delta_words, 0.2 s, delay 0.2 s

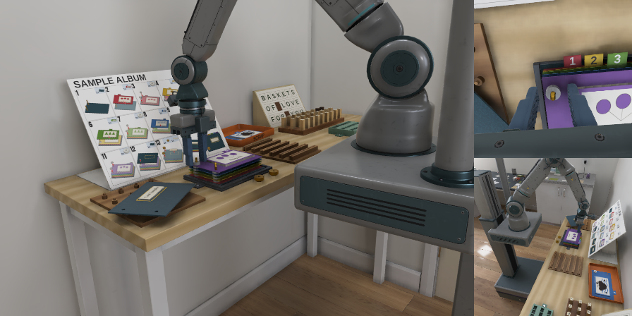R -116 283 939, 0 100 0, 69 0 73, 34. Base. Camera 338, -1 29 96, 100 4 0

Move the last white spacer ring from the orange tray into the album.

R right 5 up 35 away 10 tipaway 0 B500500500
